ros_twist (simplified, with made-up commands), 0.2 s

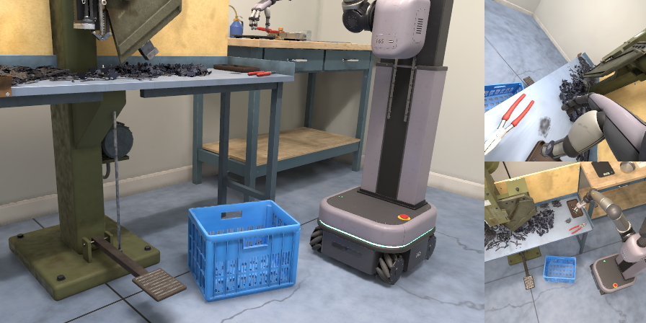R 319 -454 948, 0 0 -100, 100 0 0, 63, tips 13 1 105, 20 75 105, 5 78 105, -9 34 56. Camera 1643 817 903, -68 -68 -28, -72 69 4

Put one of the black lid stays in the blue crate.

twist: {linear: {x: 0.002, y: -0.080, z: -0.027}, angular: {x: 0.00, y: -0.05, z: 0.00}}
gripper: {position: 0.041}
thumb: {thumb_x: 0.000, thumb_y: 0.035, thumb_z: -0.001}
index: {index_x: 0.000, index_y: -0.048, index_z: 0.002}
middle: {middle_x: 0.000, middle_y: -0.044, middle_z: 0.000}
ring: {ring_x: 0.000, ring_y: 0.000, ring_z: 0.000}
